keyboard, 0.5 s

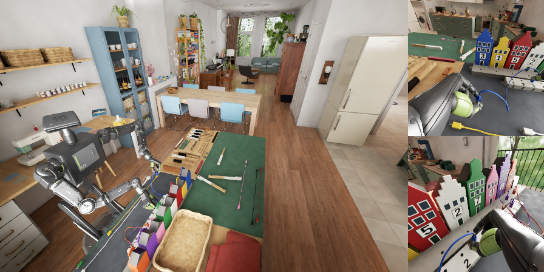R -337 1010 780, 61 78 11, 20 -2 -98, 10, tips 15 29 124, 15 64 126, 6 44 74, -10 40 66, -21 39 59. L -412 977 1071, 7 78 -62, -99 -1 -12, 1, tips 15 -37 124, 16 -60 125, 6 -45 63, -10 -43 56, -22 -42 51. Base. Camera 1077, -1 51 86, 100 2 0

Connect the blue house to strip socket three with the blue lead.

R> r5 w1 x8 thumb 0 5 0 index 1 -7 0 middle 0 -1 0 L> x1
